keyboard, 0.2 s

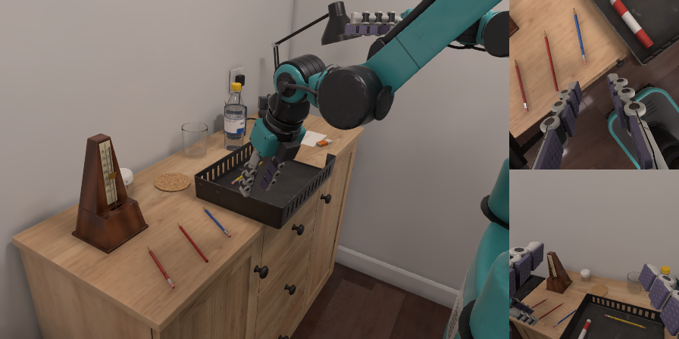R 208 117 919, -99 7 13, 15 29 94, 116. L 28 401 704, -21 93 31, 84 1 54, 36. Camera 562, 3 46 89, 100 -6 0

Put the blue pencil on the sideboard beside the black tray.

L> d1 s1
